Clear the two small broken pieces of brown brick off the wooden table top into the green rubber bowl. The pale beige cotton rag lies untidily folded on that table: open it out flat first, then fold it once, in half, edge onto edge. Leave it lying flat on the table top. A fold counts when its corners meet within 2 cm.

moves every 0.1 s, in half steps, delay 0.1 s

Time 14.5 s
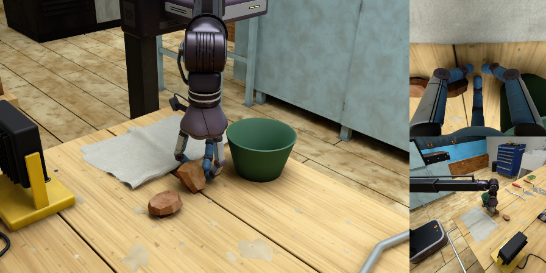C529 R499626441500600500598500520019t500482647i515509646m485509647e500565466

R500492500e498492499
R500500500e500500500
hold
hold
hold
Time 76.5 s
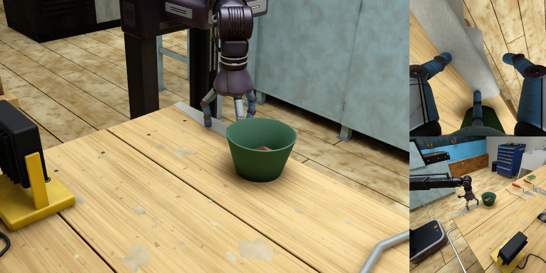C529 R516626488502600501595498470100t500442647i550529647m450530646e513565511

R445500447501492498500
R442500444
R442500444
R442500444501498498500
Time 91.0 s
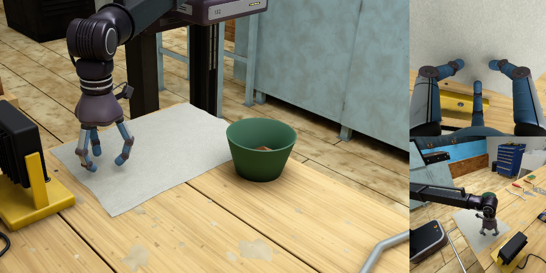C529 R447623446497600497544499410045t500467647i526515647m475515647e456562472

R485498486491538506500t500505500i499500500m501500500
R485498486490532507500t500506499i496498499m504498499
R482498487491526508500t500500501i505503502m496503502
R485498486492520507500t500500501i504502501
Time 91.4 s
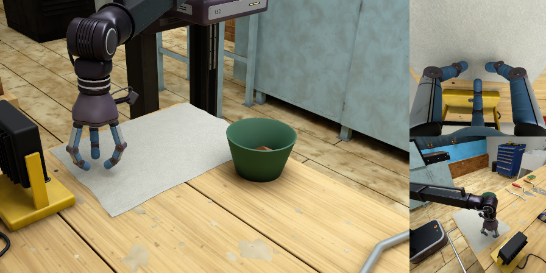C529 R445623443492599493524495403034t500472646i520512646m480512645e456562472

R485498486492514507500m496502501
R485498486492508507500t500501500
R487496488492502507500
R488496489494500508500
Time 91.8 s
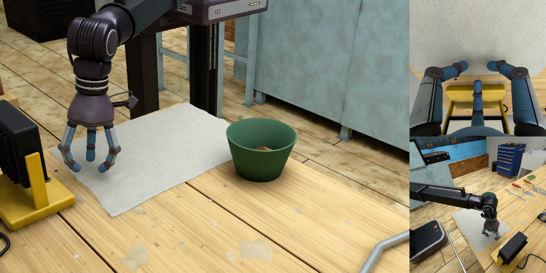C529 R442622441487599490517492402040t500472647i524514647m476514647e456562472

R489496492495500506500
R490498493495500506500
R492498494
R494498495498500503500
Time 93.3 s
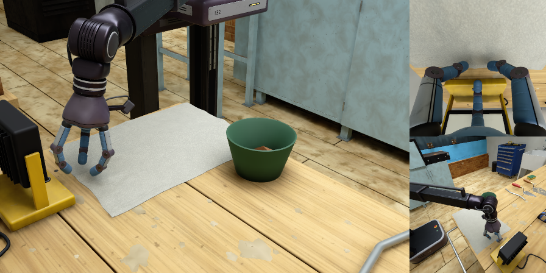C529 R439623438482597486517489402040t500472647i524514647m476514647e456563472

hold
hold
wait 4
R500502500
R500506500
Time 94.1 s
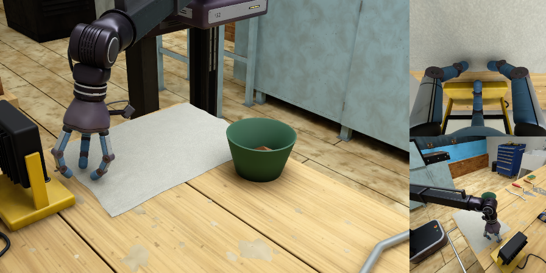C529 R439625438482597486517489402040t500472647i524514647m476514647e456565472

R500510500
R500510500
R500510500
R500500497t500499500e500498500
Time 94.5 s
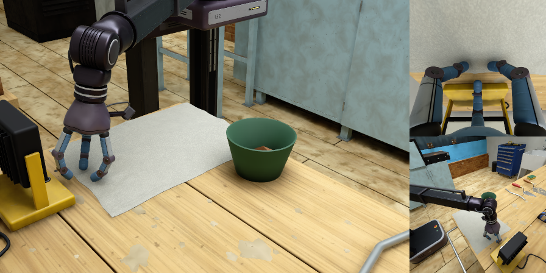C529 R439626439482597486517489402039t500474646i524515646m476514647e456566472

R500498497t500498501
Rt500497501i501498501
Rt500497501i501498501
hold
hold
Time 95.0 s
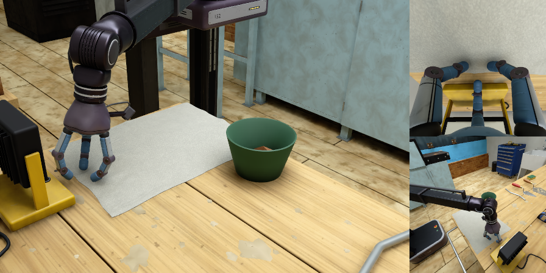C529 R439626439483597486517489402039t500473646i524514647m476514647e456566472

R500502500t500498501
hold
Ri502499500
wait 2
R500502500t500503501i497497501m504498500
Rt500504501
R502502501501500498500t500504500i496497500m504497500
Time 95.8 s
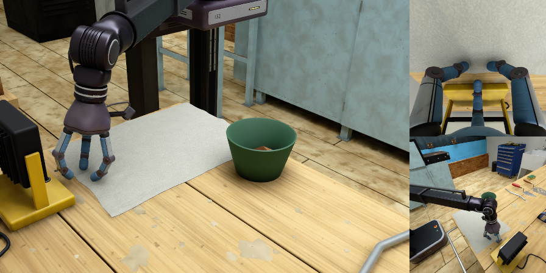C529 R439626439483597486517489402034t500475647i522513647m478513647e456566472

Rt500505500i495497500m505497500
Rt500505500
R503502500t500504500i496497500m505497500
Rt500504500i496497500m505497500
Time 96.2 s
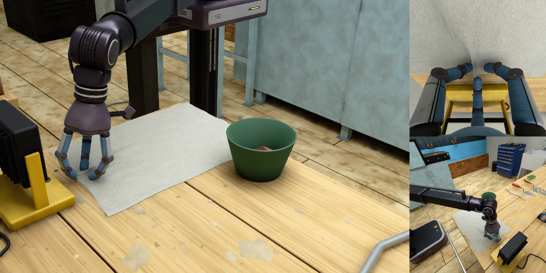C529 R440626439483598487517490402021t500482646i516510646m484509647e456566472

R502502501501500498500t500504500i496497500m505497500
R502502501t500504500i496497500m505497499
R502502501t500504500i496497500m505497499
R503502502t500504500i496497500m505497500
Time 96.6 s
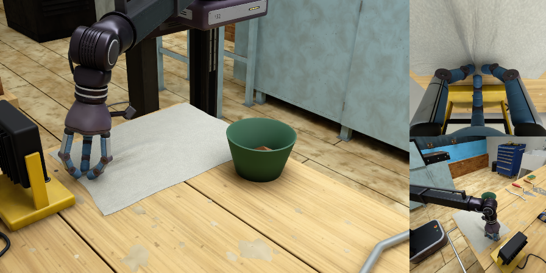C529 R440626439484598487517490402010t500487646i511508646m490506646e456566471

R503502502501500498500t500504500i496497500
Rt500504500i496497500m504498500
Rt500503501i497497500m505497500
R503500500t500504501i497496500m505497500
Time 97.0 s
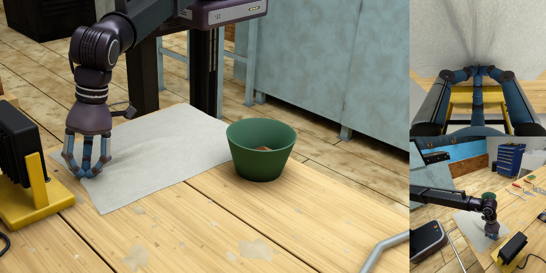C529 R440626440484598488517490402002t500491646i507506647m493505648e456566472

Rt500504500i496496500m506496499
Rt500500499i495496499m507495498
Rt500506497i493494496m510494494
Rt500516492i483488487m520488485
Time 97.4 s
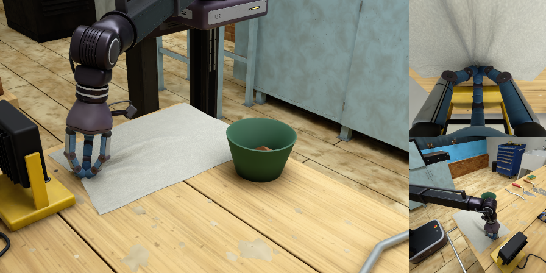C529 R441626440484598488517490402000t500492647i505505647m494504649e456566472

R500502500t500524486i475484478m529483475
Rt500525484i472482475m532481472
Ri473482475
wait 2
R503498500494500505500
R506492502488500513500
R511484508479500524500
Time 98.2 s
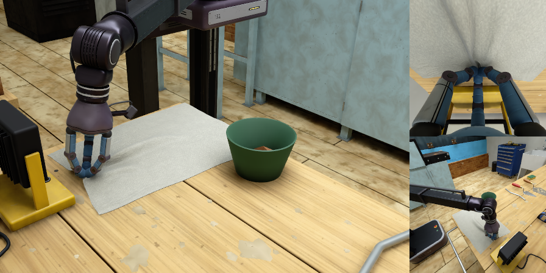C529 R441626440482597485517488402000t500492647i504504647m494504648e458566473

R515472514475500531500t500519489i479486483m526484480
R523464519471500536500t500513493i486490490m518489487
R526460522471500536500i487491491m517489488
R524462521475500531500t500513493
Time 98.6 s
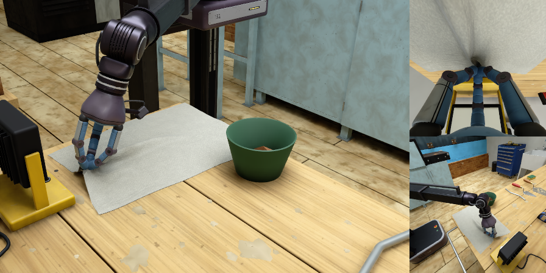C529 R443621442464589471521477405000t500494646i505503646m494503648e470566485

R522468517481500523500t500511494
R513480510488500513500t500513493i484491489m520489486
R506490505t500516491i481489486m523487483
Rt500518489i479487483m525486480
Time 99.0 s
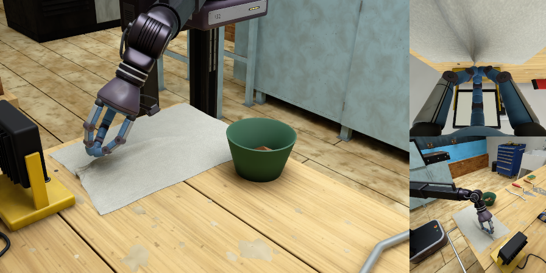C529 R446616444456582463523471407000t500493647i505503646m494503648e477566492

Rt500520487i476486480m527485477
Rt500522485i474485477m530484474
Rt500520487i476486480m527485477
Rt500514492i483490488m520488485
Rt500507496i492494494m512493492
R502500501t500502498i498498498m505497496
Rt500502498i498498498
Rm505496496
Ri497498498
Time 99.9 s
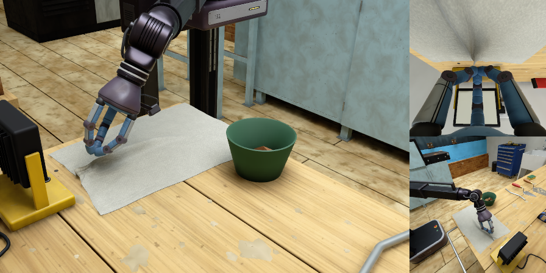C529 R446616444455582463523471407000t500492646i506504646m493503647e477566492

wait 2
R500496500
R500486500e501486498
R500474500e501474498
R500472500e501472498
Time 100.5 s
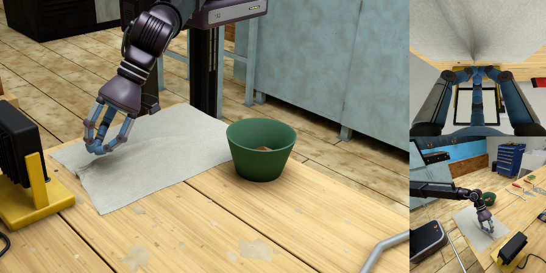C529 R446614444455581463523471407000t500492646i506504646m493503647e477564492

R500480500e501480498
hold
Rm505497497
Rt500503499
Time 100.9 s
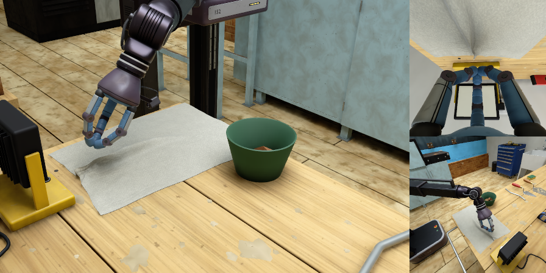C529 R446612444455581463523471407000t500492646i506504646m493503648e477562492

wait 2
R492510494506500495500
R483518490511500488500t500498499i502501499m500500498
R472530481518500479500t500490500i509505501m492504499
R464534478520500473500t500486500i513508501m487507499
R459534475524500471500
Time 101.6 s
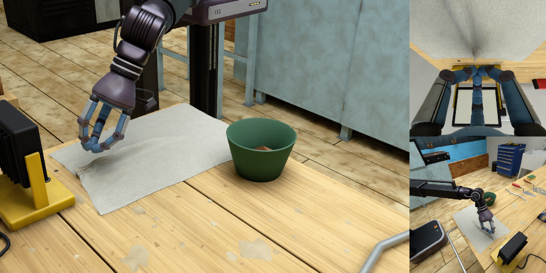C529 R443615443462587469521475405009t500486646i511506646m490505646e470562485

R459532475525500469500i506504500
R465524477522500474500t500499500i502501500m498502500
R473516483516500479500
R486508489510500487500
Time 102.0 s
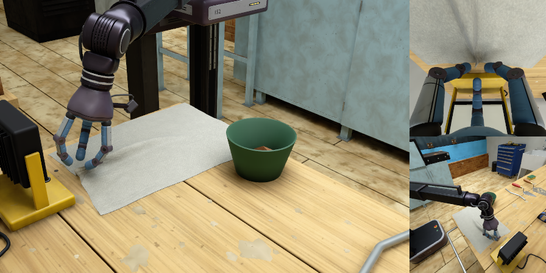C529 R437621439477595481518485403028t500478646i519511646m481510646e456562474

R492504497
hold
R500500500t500501500i499499500m501500500
hold
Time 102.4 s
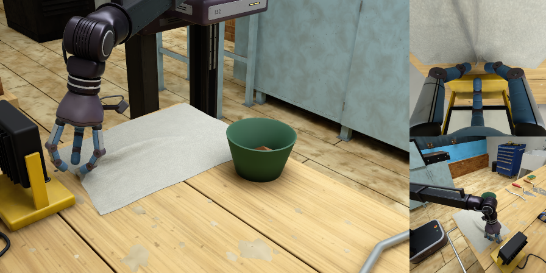C529 R436621438481597484517487402026t500479646i518511646m481510646e454562472

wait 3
R500508500e500508500
R500518500e500518500
R500524500e500524500
R500518500
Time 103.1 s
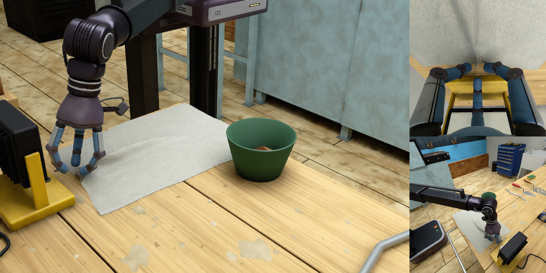C529 R436624438481597484517487402026t500479646i518510646m482510646e454564472

hold
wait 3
R500502500
R500504500
R500508500
